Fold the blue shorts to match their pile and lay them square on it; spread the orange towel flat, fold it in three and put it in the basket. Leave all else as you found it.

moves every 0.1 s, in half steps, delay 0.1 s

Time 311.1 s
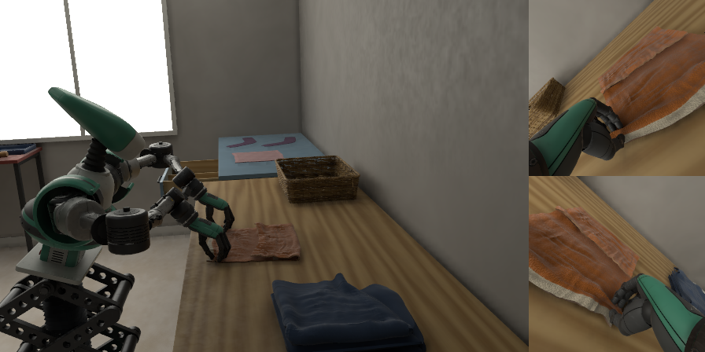C514 R456651605506600500600494502010t516538622i520562624m504564624r487561621l473563609e418598520 L455652666506600500400506500011t516463622i521438624m504435625r488439622l473437609e393598744

Rt499488502m500504501r500507500l500506500 Lt499511502m500497501r500493500l500493500
Rt499487503i501505501l500504500 Lt499511502i500494501
Rt500487503i501504501m500503502 Lt500511502
R499508499t500496502i501500500m500501501r500495500l500496500 Lt500502501i500499500m500500501r500505500l500505500
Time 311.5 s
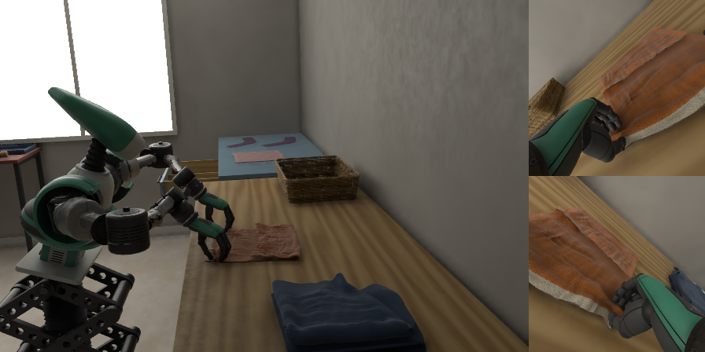C514 R456651605506600500600494503018t515533623i521566625m504566625r487568621l472569609e418598520 L455651666506600500400506500019t515468623i521434625m504434625r487432622l473430609e393598744

Rt501507498i500494498m500498499r500494500l500494500 Lt501493499i500505499m500502499r500507500l500507500
Rt502517495i499488497m500495498 Lt502485496i500509498m500504499
R500508500t502518493i499489497m500494498 L500508500t503479493i500512497m500506498
Rt502519492i499489497m500494499r500498500l500499500 Lt503478490i500513496m500507498
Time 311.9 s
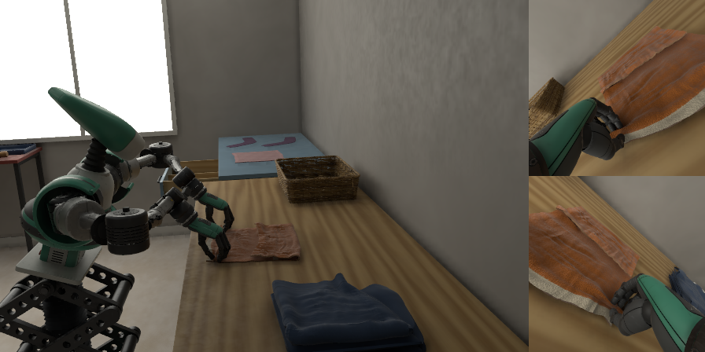C514 R455652605505600500600495503003t516543620i521559623m504563623r487562621l472564609e418598520 L455652666506600500400506500005t516458621i521439624m504437624r488439622l473437609e393598744

Rt502518491i499488496m500494498r500498500l500498500 Lt503480491i499513496m500507498r500501500l500501500
R500506500t502519491r500497500l500498500 L497508500t503481491i499514495m500507498r500502500l500502500
R500508500i500486495m500494498l500497500 Lt503481491i499515495m500507498r500502500l500502500
Rt503520490r500498500 Lt503480490m501508497r500502500l500502500
